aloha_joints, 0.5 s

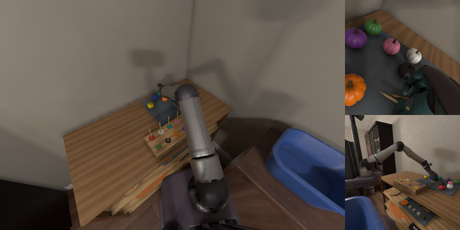R joints -6 65 9 58 -56 50 104, 754 31 47, 9 6 -99, 52 -86 -1, 1, tips 18 35 107, 18 59 108, 7 43 74, -10 40 66, -21 39 59. Torso joints 638. Base. Head -8 50. Camera 20 144 759, 63 -9 -77, -14 -99 0
[-0.096, 1.132, 0.161, 1.020, -0.971, 0.870, 1.819, 0.02, 0.018, 0.035, 0.107, 0.018, 0.059, 0.108, 0.007, 0.043, 0.074, -0.010, 0.040, 0.066, -0.021, 0.039, 0.059, 0.638, 0.000, 0.000, 0.000, -0.142, 0.876]

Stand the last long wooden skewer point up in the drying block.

[-0.108, 1.169, 0.149, 0.989, -0.974, 0.877, 1.828, 0.01, 0.018, 0.035, 0.107, 0.018, 0.059, 0.108, 0.006, 0.043, 0.074, -0.010, 0.040, 0.066, -0.021, 0.039, 0.059, 0.638, 0.000, 0.000, 0.000, -0.142, 0.876]
